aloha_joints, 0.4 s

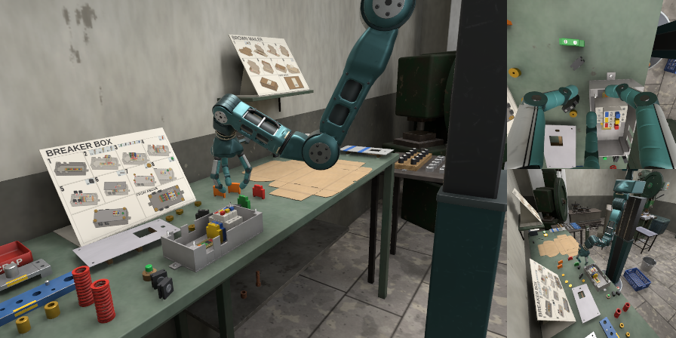R joints -20 18 104 -34 -96 -137, 487 82 121, -2 -4 -100, -82 58 0, 50, tips 0 -33 153, 29 17 152, -29 17 152. Torso joints 785. Base. Camera -150 811 433, 58 -77 -27, -81 -59 -6
[-0.356, 0.308, 1.808, -0.588, -1.681, -2.387, 0.34, 0.000, -0.033, 0.153, 0.029, 0.017, 0.152, -0.029, 0.017, 0.152, 0.785, 0.000, 0.000, 0.000]

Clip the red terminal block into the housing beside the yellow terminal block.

[-0.050, 0.317, 1.756, -0.437, -1.514, -2.574, 0.34, 0.000, -0.033, 0.153, 0.029, 0.017, 0.153, -0.029, 0.017, 0.152, 0.785, 0.000, 0.000, 0.000]
